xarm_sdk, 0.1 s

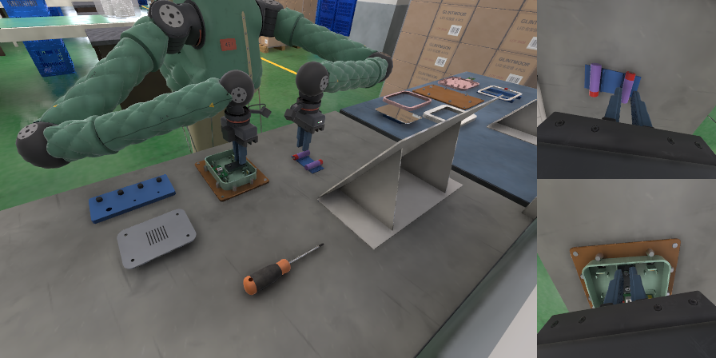R 551 -314 46, 0 0 -100, 100 -3 0, 12. L 635 -121 52, 0 0 -100, -98 18 0, 17. Camera 1042 -679 473, -54 54 -64, 69 72 3
right.set_servo_cartesian([551.2, -313.6, 45.7, 180.0, 0.2, 88.3])
right.set_gripper_position(97)
left.set_servo_cartesian([634.6, -120.6, 52.0, -179.8, -0.1, -100.1])
left.set_gripper_position(135)

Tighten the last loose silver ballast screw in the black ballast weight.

right.set_servo_cartesian([550.3, -313.1, 48.1, 180.0, 0.1, 109.3])
left.set_servo_cartesian([634.5, -120.6, 52.0, -179.8, -0.1, -100.1])
